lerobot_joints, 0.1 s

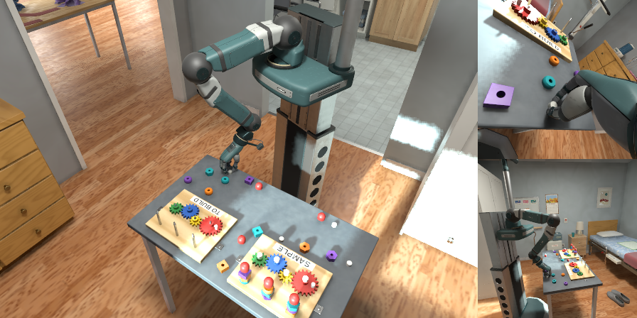R joints 7 92 130 -78 0, 304 -15 15, 0 0 -100, 99 -13 0, 6, tips 15 32 125, 16 62 126, 7 44 74. Torso joints 859. Base. Camera 852 863 1020, -42 -61 -67, -82 57 -2
{"j1.pos": 7.2, "j2.pos": 91.8, "j3.pos": 129.7, "j4.pos": -78.5, "j5.pos": 0.1, "grip.pos": 6, "thumb_x.pos": 15.1, "thumb_y.pos": 32.1, "thumb_z.pos": 124.9, "index_x.pos": 15.6, "index_y.pos": 61.6, "index_z.pos": 125.8, "middle_x.pos": 6.6, "middle_y.pos": 43.9, "middle_z.pos": 73.7, "t1.pos": 858.5, "forward.pos": 0.0, "left.pos": 0.0, "turn_left.pos": 0.0}

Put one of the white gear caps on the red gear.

{"j1.pos": 7.2, "j2.pos": 91.6, "j3.pos": 129.8, "j4.pos": -78.5, "j5.pos": 0.1, "grip.pos": 0, "thumb_x.pos": 16.1, "thumb_y.pos": 42.1, "thumb_z.pos": 121.9, "index_x.pos": 16.6, "index_y.pos": 53.6, "index_z.pos": 122.8, "middle_x.pos": 6.6, "middle_y.pos": 43.9, "middle_z.pos": 70.7, "t1.pos": 858.5, "forward.pos": 0.0, "left.pos": 0.0, "turn_left.pos": 0.0}
